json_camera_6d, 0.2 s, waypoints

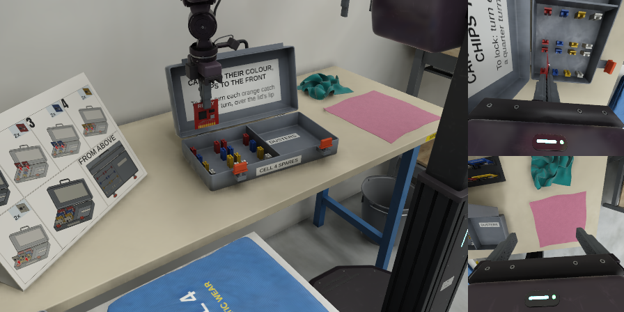R 385 -450 1300, 0 85 53, 86 -28 44, 110. L -74 -139 1110, 1 85 53, 46 47 -75, 1. Base. Camera 638, 0 -85 -53
{"right": {"position": [0.385, -0.450, 1.300], "rotation": [-0.517, -0.451, 0.727, 0.856, -0.278, 0.437], "gripper": 0.110}, "left": {"position": [-0.074, -0.139, 1.110], "rotation": [0.889, -0.248, 0.385, 0.458, 0.469, -0.755], "gripper": 0.001}, "base": [0.000, 0.000, 0.000]}

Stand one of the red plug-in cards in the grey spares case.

{"right": {"position": [0.385, -0.450, 1.301], "rotation": [-0.517, -0.452, 0.727, 0.856, -0.276, 0.437], "gripper": 0.110}, "left": {"position": [-0.074, -0.117, 1.123], "rotation": [0.889, -0.246, 0.386, 0.458, 0.471, -0.754], "gripper": 0.000}, "base": [0.000, 0.000, 0.000]}
